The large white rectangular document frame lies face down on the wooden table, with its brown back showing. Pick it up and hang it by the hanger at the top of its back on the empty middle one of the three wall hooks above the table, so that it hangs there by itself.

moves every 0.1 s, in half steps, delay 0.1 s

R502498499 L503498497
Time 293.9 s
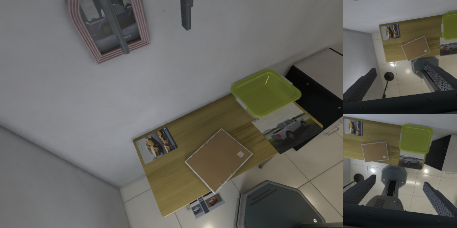C556 R619546364500600500590500544128e698507346 L486554333500600500590500544128e558513296

L500508494495496503500
L496524484489490507500e520514537
L490544476481484513500e537520557
R504500499 L488556471476480518500e543524565
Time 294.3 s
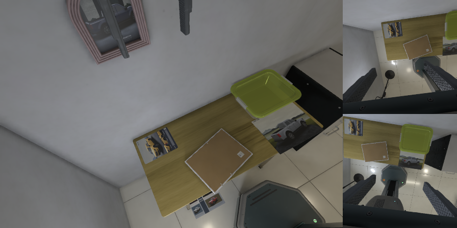C556 R619546364500600500590500544128e698507346 L485557331498600496588504547128e559514298

L485562466471476521500e543530565
L486566464470476522500e539536566
L484566462470474522500e534542567
L484564462470474522500e527548569
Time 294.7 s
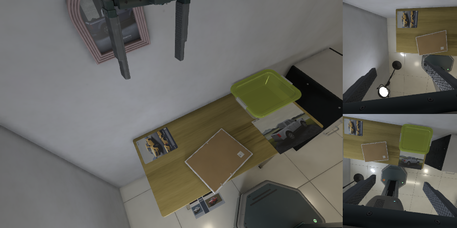C556 R619547364500600500590500544128e698507346 L482569326487597478579523557128e567518309

L482564461471474521500e521554571
L484564462469476520500e514560571
L484564462469476520500e510566570
L486564464468476522500e507572569
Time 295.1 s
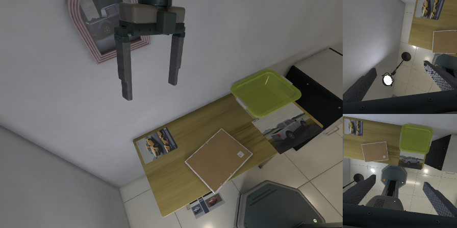C556 R619546364500600500590500544128e698506346 L478581319481589458565544562128e572527321

L486562462470476522500
L488562463471476521500
L488562463471474521500
L488562465471474521500
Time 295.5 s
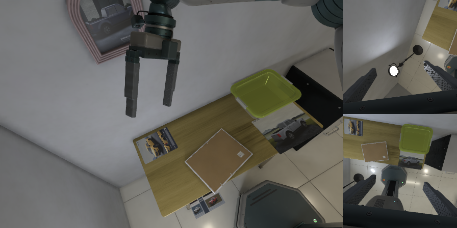C556 R620546364500600500590500544128e698506346 L475594312478574437546565561128e573544335

L488562465470474522500
L488562465471476521500e478624558
L488562463471476521500e473644557
L489562466469476520500e471658550
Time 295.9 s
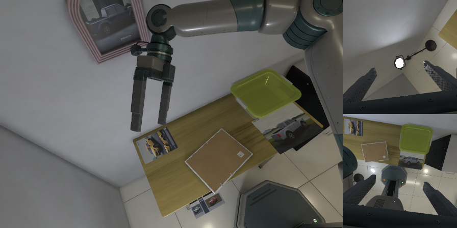C556 R619546364500600500590500544128e698506346 L473604307480561423529579554128e571558343

L489560466469476520500e464662537
L491560466471474521500e457674525
L491560466471474521500e451688510
L491560468471476521500e442698493
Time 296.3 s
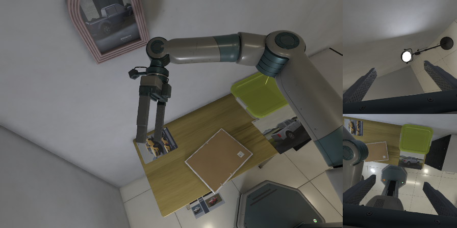C556 R620547364500600500590500544128e698507346 L471615301487543411510590542128e565587351

L492554472473480519500e446684478
L494544477479484515500e453648469
L499528483485488508500e464594473
L503512490493494504500
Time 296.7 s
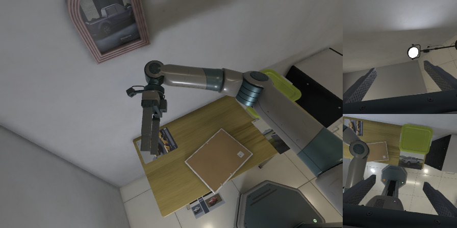C556 R619547364500600500590500544128e698506346 L469625297495527404496596528128e556619348

hold
R505498497
hold
hold
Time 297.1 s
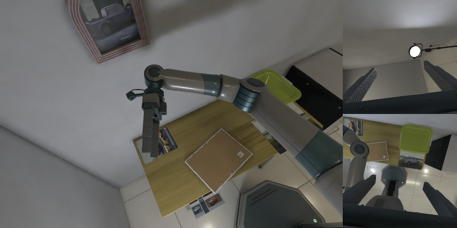C556 R620546364500600500590500544128e698506346 L469626296496525403494597526128e554625347

hold
L501498496
L502496494
hold
hold
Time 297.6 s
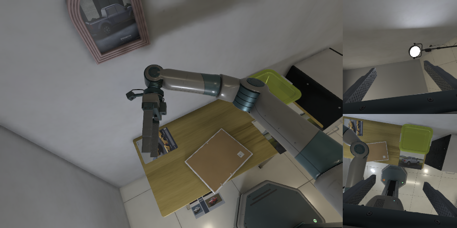C556 R619546364500600500590500544128e698507346 L469626296496525403494597526128e554625347

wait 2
L501498496
L500496494
L497496489498498499500
L495496482496498501500e486518490
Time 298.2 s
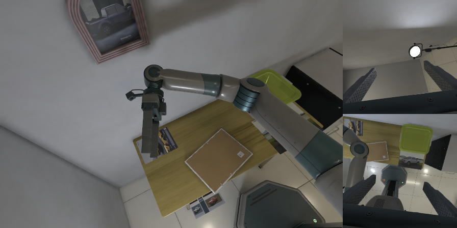C556 R619546364500600500590500544128e698507346 L469626296496525403494597526128e554625347

L491498474494500500500e479526487
L487496467492500500500e480534484
L485494460490500499500e475538480
L483492453490500499500e474544475
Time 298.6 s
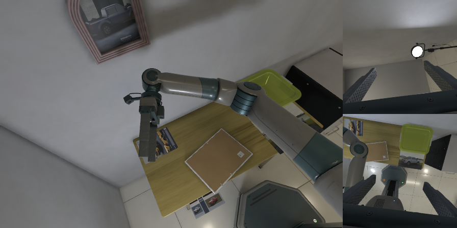C556 R619546364500600500590500544128e698506346 L467625292497522402494597522128e552628345

L480490448488500498500e469546472
L477484445484500497500e464550466
L476480441482500499500e462558459
L477476439480502498500e462566453
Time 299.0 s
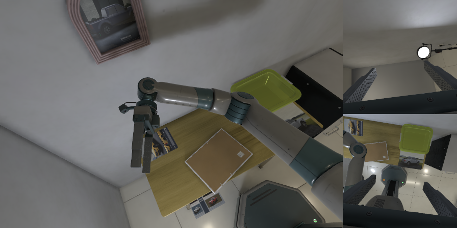C556 R619546364500600500590500544128e698507346 L463624283497515401495599515128e547636340

L477470439477502499500e462568447
L476462441473502498500e461570440
L478456441471502498500e459572434
L479450446468504497500e460576425
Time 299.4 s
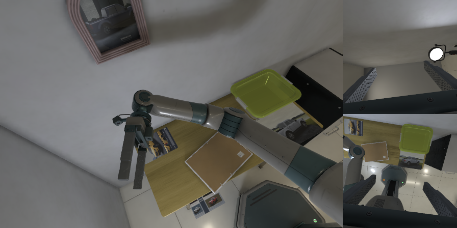C556 R619546364500600500590500544128e698506346 L458618271496499400496600499128e538652328

L480442454466506496500e462578418
L482436463462506495500e462576409
L484432476457508496500e465574402
L488430490454508494500e467572394
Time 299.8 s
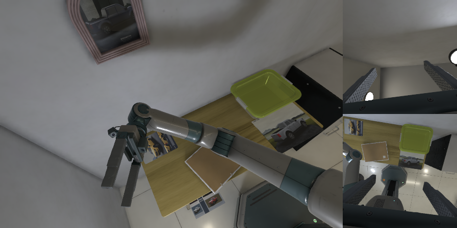C556 R619546364500600500590500544128e698507346 L454610264493480402499598480128e533662317

L490430505452508494500e469566388
L494430521448508493500e469560382
L497434539444508492500e470554376
L502444557441508489500e474550371
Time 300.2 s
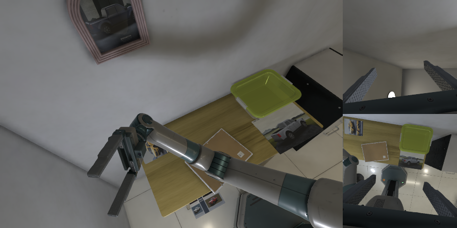C556 R619546364500600500590500544128e698506346 L451597264487453413501588453128e527674297

L504454576439510488500e475540367
L508468592434510489500e476530363
L514486607433508488500e479520362
L519508618429508487500e481512363
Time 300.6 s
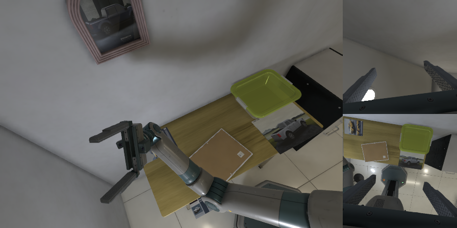C556 R619546364500600500590500544128e698507346 L451589277478426437503564423128e522682273

L525530626426508488500e481502363
L530554630426508488500e482492365
L536578630424506490500e483482370
L543602628422506489500e483472374
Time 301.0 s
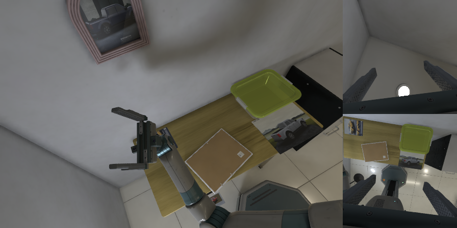C556 R619546364500600500590500544128e698507346 L454594300469408476502524403128e519684248

L552626618421506491500e484464378
L558646605421508491500e484456387
L565664588421508493500e484450393
L571678569420508495500e484444401
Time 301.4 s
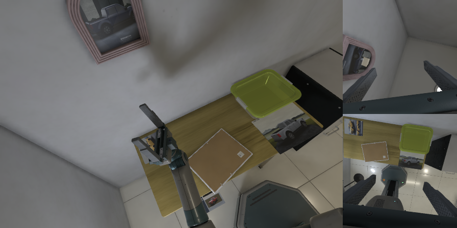C556 R619546364500600500590500544128e698507346 L463615322463410523498476403128e517678226

L577690548422508495500e483440411
L584696527424510496500e482436421
L588698506426512497500e483434430
L591694483428512497500e483432439
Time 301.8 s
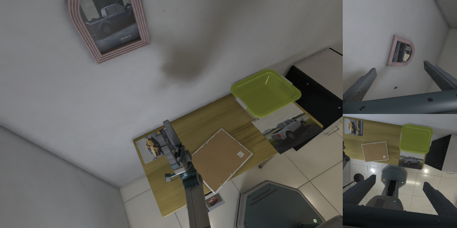C556 R619546364500600500590500544128e698507346 L476650332462434565492433426128e514668209

L591688462432514498500e483432445
L592678444434514499500e483434453
L590668429437516500500e482436461
L589654418440516499500e483436468
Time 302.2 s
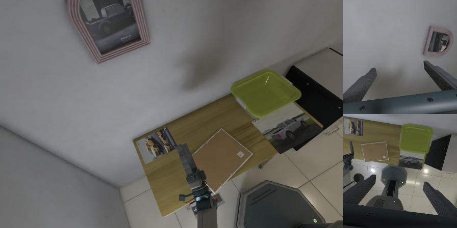C556 R619546364500600500590500544128e698507346 L492685327467469589487408463128e512656198

L586638409444516500500e483438474
L583622404448514499500e485446481
L577606402454514499500e486450485
L571592402459514498500e486456490
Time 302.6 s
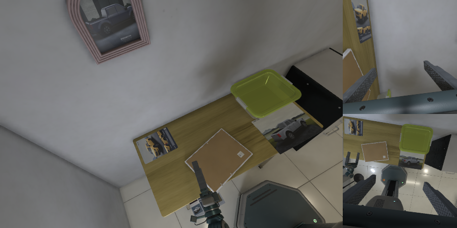C556 R619546364500600500590500544128e698507346 L507712311476503597485401499128e509645192

L564578406461514499500
L556564412465512498500
L549550421471510500500
L542540431475510499500
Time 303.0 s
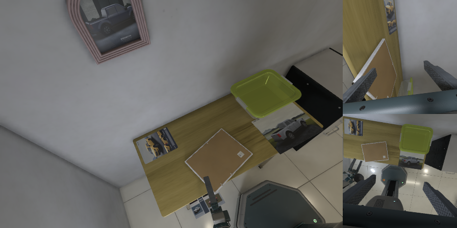C556 R619546364500600500590500544128e698507346 L519727293484527595485404525128e507637190

L536530444482508499500
L525522457486506498500
L517512472490504499500
L511506484
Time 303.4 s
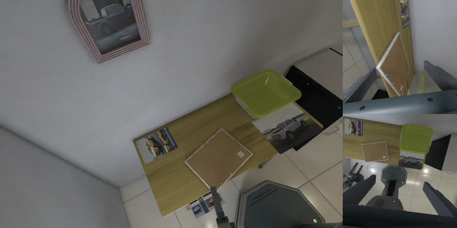C556 R619546364500600500590500544128e698507346 L526734282489540591485409539128e505633190

hold
hold
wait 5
L504498501
hold
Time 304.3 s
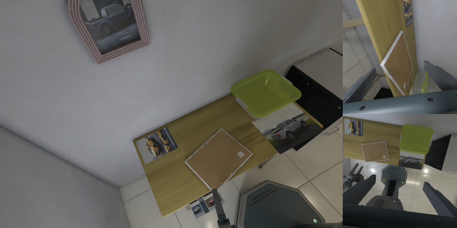C556 R619546364500600500590500544128e698507346 L526735281490542590486410540128e505633190

hold
hold
L510506522490502505500
L518520543483504509497
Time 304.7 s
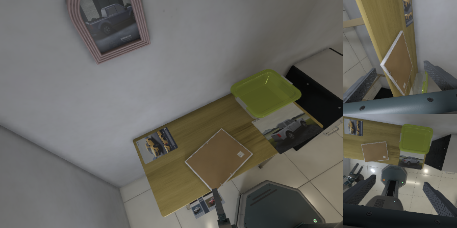C556 R619546364500600500590500544128e698507346 L527735281490542590486410540128e505633190

L524550553478504510500
L524580547481504509500e533580502
L517606528e546598501
L509616513495502503500
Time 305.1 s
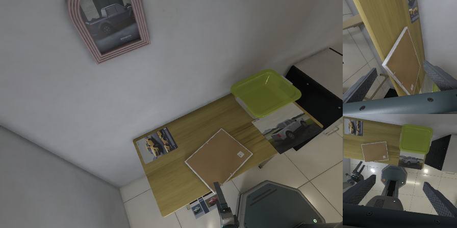C556 R619546364500600500590500544128e698507346 L530743289489551585492414550125e509641190

L499612510
L493596517
L497574516
L507552511498498501500
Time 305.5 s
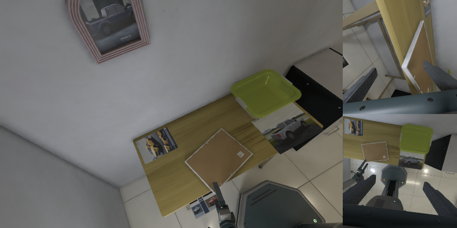C556 R619546364500600500590500544128e698507346 L530764292489552585493415552125e518658191

L533528510498494499500
L557516513496488499500
L577514515494486498500
L585514517492486500500e557546492
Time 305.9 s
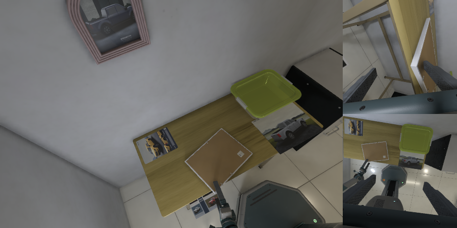C556 R619546364500600500590500544128e698507346 L533769295485550585491413549127e524666192

L587514518490488499500e553544497
L585512517490488499500
L583514515490488497500
L583512515490488497500
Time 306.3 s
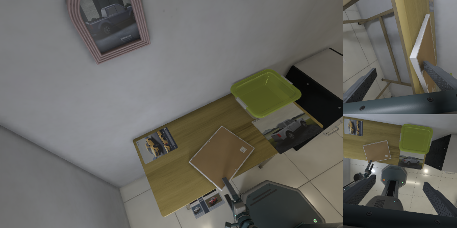C556 R619547364500600500590500544128e698507347 L547769300477550584487413548128e535675190

L576502510492490498500
L560492510492494498500
L514486523496504499500
L470484539502512501500
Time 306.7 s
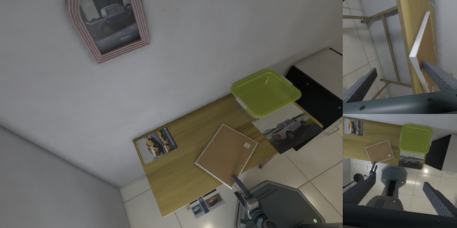C556 R619546364500600500590500544128e698507346 L559768303471551581482414548126e546682190

L434488551506520502500
L425496557508522502500
L422498558510524503500
L425500557510524503500
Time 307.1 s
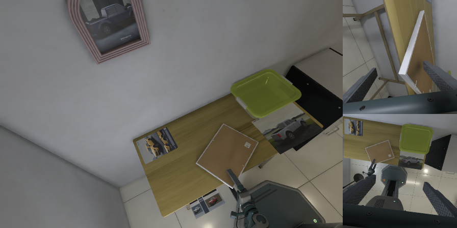C556 R619546364500600500590500544128e698507346 L551767311479549585488413547125e537680195

L433500549508522502500
L446500540506516502500
L468500524504510501500
hold
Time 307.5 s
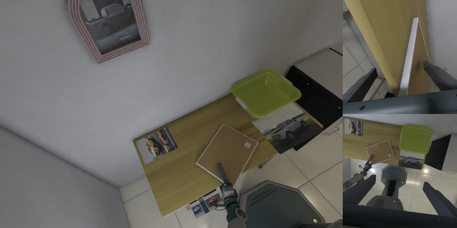C556 R619546364500600500590500544128e698507346 L538767321490544589495410543125e529678202

hold
hold
hold
L480500490496502499500
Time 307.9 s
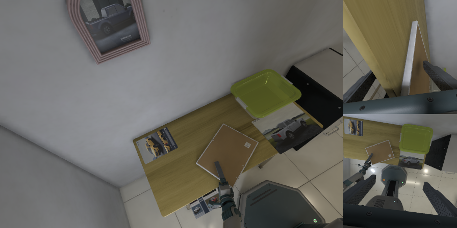C556 R619546364500600500590500544128e698507346 L536767322491543590496410543125e527678204

L460504480492504500500
L463516478
L487526481
L517522472500494500500e515510492
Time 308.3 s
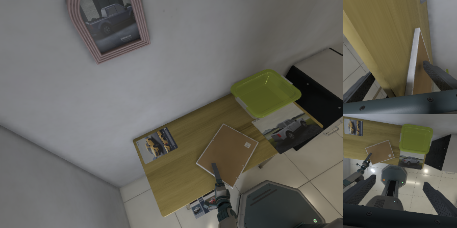C556 R619546364500600500590500544128e698507346 L531768320493546589497411546125e523675204

L540516451498488499500e532510470
L557514434494484498500
L562514431494484498500
L561514430494484500500
